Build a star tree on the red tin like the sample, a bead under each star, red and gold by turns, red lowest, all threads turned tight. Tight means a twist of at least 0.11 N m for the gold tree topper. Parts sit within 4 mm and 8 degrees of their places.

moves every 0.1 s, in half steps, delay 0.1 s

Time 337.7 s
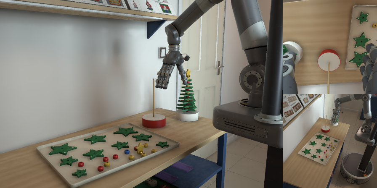C511 R542550572500600500420500440152t500408676i530590678m500590678r470590678e595439500

hold
Ri500503499r500503499
Ri500513494r500513494
Ri500520490r500520490
Ri500527483r500527483
Ri500521485r500521485
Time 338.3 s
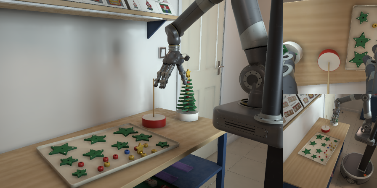C511 R542550572500600500420500440152t500408676i530606671m500590678r470606671e595439500

Ri500513490r500513490
Ri500507494r500507494
hold
Rt500501500m500499500
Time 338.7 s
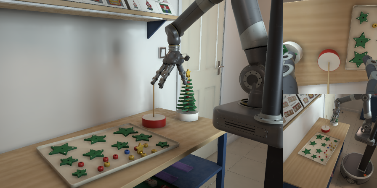C511 R542550572500600500420500440152t500407676i530624657m500590678r470624657e595439500

R500498500t500509500m500491500
R500496500t500512500m500488500
Rt500511499m500489499
Rt500509499m500490499
Rt500507500m500489500
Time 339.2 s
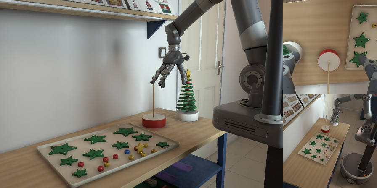C511 R542549572500600500420500440135t500419676i530625657m500578678r470625657e596439500

Rt500507500m500488500
Rt500507500m500488500
Rt500507500m500488500
Rt500508500m500488500
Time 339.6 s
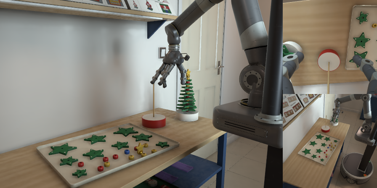C511 R542549572500600500420500440113t500427676i530625657m500563678r470625657e596439500

Rt500508499m500488500
Rt500509499m500488500 B498500500
Rt500509500m500488500 B489500500
Rt500510500m500488500 B474500500
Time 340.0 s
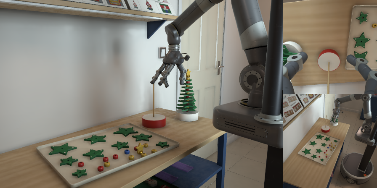C511 R543550572500600500420500440089t500436676i530625657m500549678r470625657e596439499

Rt500510500m500489500 B462500500
Rt500510500m500495500 B460500500
Rt500511500m500496500 B468500500
Rt500512500m500498500 B484500500
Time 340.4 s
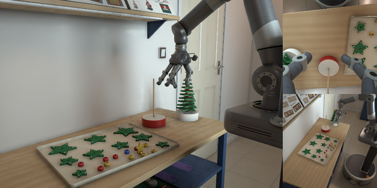C511 R551549560500600500420500440066t500447676i530625657m500536678r470625657e604439488

Rt500512500
Rt500502500m500496500
Rt500510498i500495504m500482495r500495504
Rt500505500i500500501m500501500r500500501
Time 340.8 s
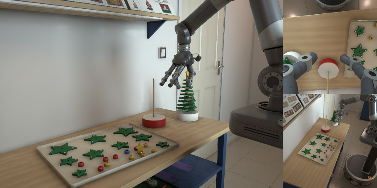C511 R553550558500600500420500440052t500459676i530625657m500534678r470625657e607439485

Ri500501499r500501499
hold
hold
hold
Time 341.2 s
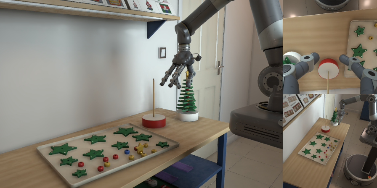C511 R554549557500600500420500440047t500463676i530624657m500533678r470624657e607439485

hold
R485508486502498501500
R465518470504494502500
R446526454505490504500
